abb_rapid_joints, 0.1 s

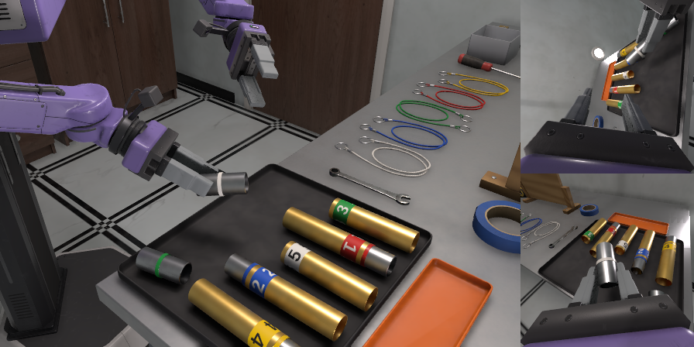R joints 105 126 29 139 -40 53 71, 367 -441 116, 80 -34 -49, -32 -94 13, 35. L joints 83 -8 70 64 17 -14 4, 488 -310 208, 8 -95 -30, -28 27 -92, 55. Torso joints 816. Camera 322 -1074 553, 17 81 -56, 98 -21 0
T_ROB_R: MoveAbsJ [104.6,125.9,28.8,138.8,-39.9,52.8,70.9], vmax, fine, tool0;
T_ROB_R: g_MoveTo 34.8;
T_ROB_L: MoveAbsJ [83.1,-8.1,69.6,63.6,17.0,-14.3,3.5], vmax, fine, tool0;
T_ROB_L: g_MoveTo 54.8;
Set_torso [816.1];

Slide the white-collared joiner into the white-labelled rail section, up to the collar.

T_ROB_R: MoveAbsJ [100.2,125.0,35.6,137.4,-37.8,39.3,70.6], vmax, fine, tool0;
T_ROB_R: g_MoveTo 0.9;
T_ROB_L: MoveAbsJ [83.1,-8.1,69.6,63.7,17.0,-14.3,3.5], vmax, fine, tool0;
